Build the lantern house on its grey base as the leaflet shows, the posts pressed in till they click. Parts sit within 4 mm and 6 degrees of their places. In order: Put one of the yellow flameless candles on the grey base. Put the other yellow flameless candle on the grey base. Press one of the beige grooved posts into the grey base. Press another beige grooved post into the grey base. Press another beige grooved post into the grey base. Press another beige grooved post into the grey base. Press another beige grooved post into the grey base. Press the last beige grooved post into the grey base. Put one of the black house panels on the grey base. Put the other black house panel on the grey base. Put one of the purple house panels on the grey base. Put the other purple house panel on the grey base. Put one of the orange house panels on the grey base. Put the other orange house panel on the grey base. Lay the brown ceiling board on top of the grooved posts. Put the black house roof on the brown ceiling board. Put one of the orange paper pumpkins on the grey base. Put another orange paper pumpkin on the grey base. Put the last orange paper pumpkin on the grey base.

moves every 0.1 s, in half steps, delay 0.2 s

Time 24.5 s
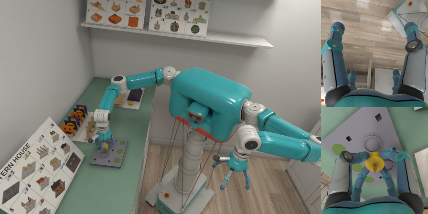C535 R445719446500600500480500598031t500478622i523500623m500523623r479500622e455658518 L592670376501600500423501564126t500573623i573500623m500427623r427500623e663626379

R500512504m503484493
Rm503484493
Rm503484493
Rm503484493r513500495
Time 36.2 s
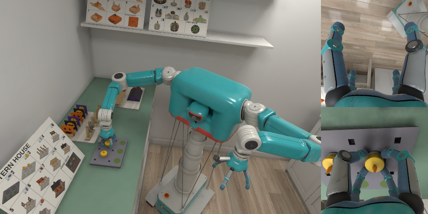C535 R444729465500600500577500564049t500469623i530500623m500532623r469500623e452659535 L592670377501600500423501564126t500573623i573500623m500427623r427500623e663626379

Ri501500500m500499500
R500486502
R500464502r499500500
R500450500
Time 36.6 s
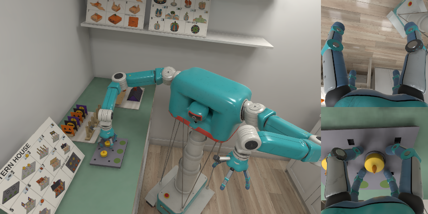C535 R444728465500600500577500564059t500464623i536500623m500537623r465500623e452659536 L592670377501600500423501564126t500573623i573500623m500427623r427500623e663626379

R502450500
R502464502
R500482502
hold
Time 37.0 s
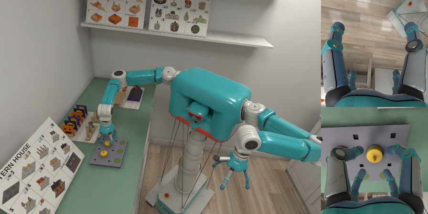C535 R444719465500600500577500564058t500464623i536500623m500536623r464500623e452654537 L592670377501600500423501564126t500573623i573500623m500427623r427500623e663626379

hold
hold
R490490506500508500500t500508500i492500500m500492500r508500500
R478480511500518500500t500512500i489500500m500489500r512500500
R462470517500526500500t500511500i488500500m500489500r512500500
